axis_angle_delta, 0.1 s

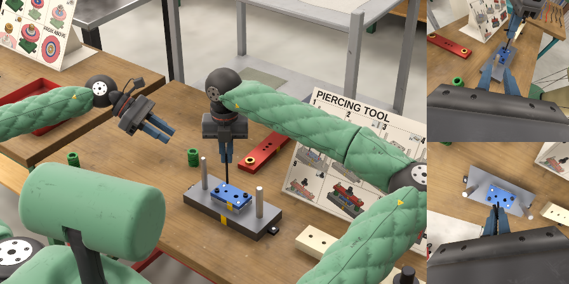R 668 123 174, -1 -1 -100, 46 -89 0, 5. L 660 299 190, 18 -85 -50, -98 -20 0, 26. Camera -406 -551 1149, 67 45 -59, 52 -85 -4

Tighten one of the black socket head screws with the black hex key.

right position: -0.6 2.1 -0.4; rotation: 0.01 -0.01 1.00 16.3; gripper: 0.0
left position: 0.0 0.0 0.0; rotation: 0.37 -0.88 -0.30 0.1
